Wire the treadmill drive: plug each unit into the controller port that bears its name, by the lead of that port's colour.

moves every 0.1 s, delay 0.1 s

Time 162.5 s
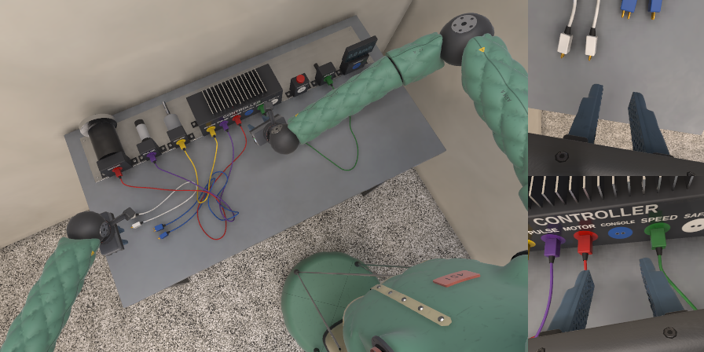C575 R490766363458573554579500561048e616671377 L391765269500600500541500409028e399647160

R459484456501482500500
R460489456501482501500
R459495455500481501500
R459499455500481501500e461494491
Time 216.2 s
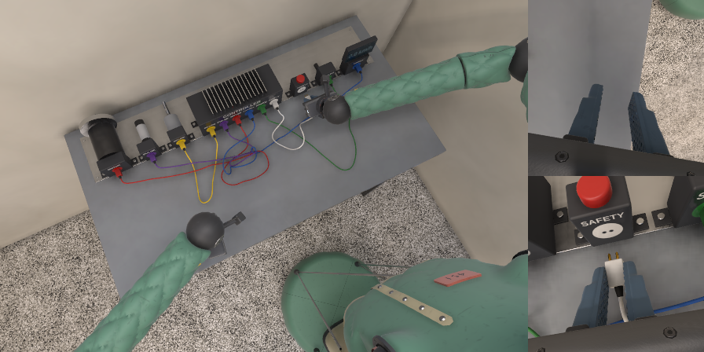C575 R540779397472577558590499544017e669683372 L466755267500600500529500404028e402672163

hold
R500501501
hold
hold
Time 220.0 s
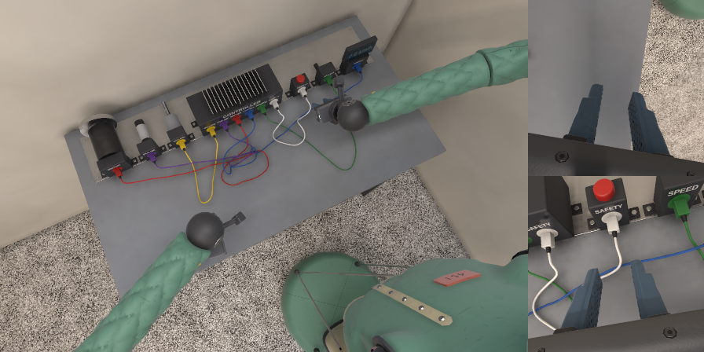C575 R549756377471576558590500544031e682674371 L466755267500600500529500404028e402672163

R515478467
R512485477
R506492488
hold
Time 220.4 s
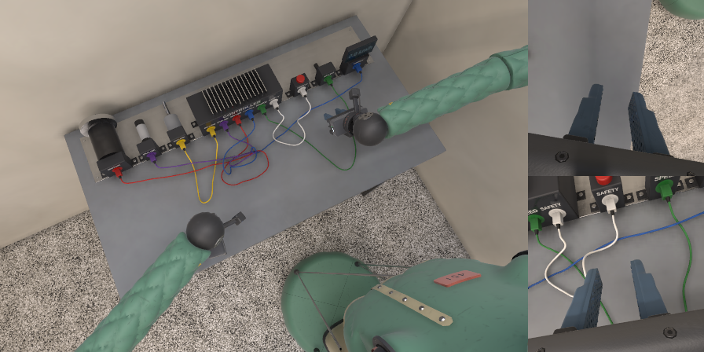C575 R555748366472576558590500544031e686672370 L466755267500600500529500404028e402672163

hold
R501501500
hold
hold
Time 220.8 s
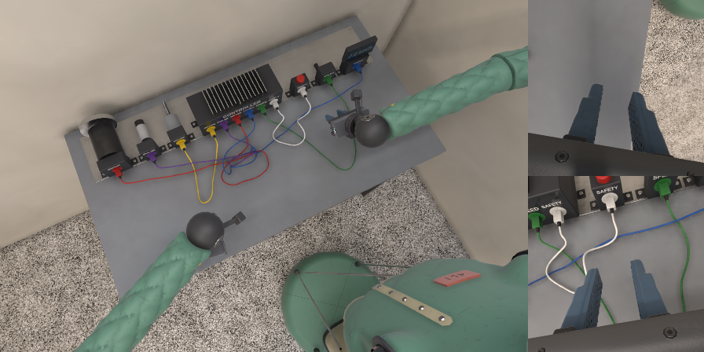C575 R555747365472577558590500544031e686672370 L466755267500600500529500404028e402672163

hold
hold
hold
hold
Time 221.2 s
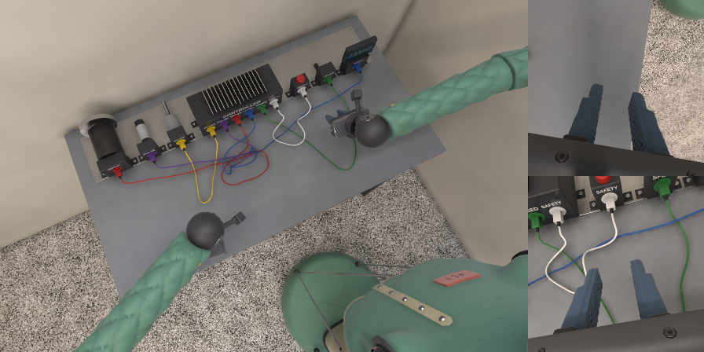C575 R555747365472577558590500544031e686672370 L466755267500600500529500404028e402672163

hold
hold
hold
hold
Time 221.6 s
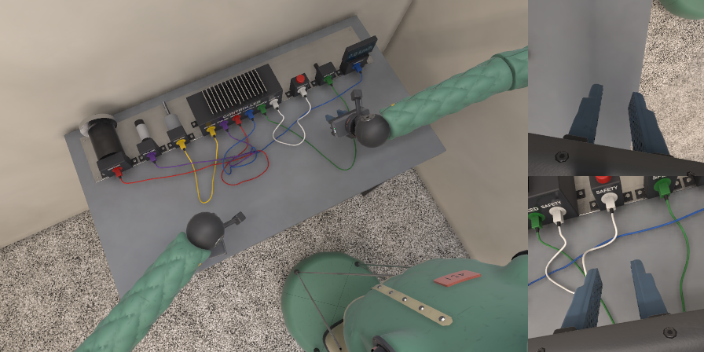C575 R555747365472577558590500544031e686672370 L466755267500600500529500404028e402672163

done
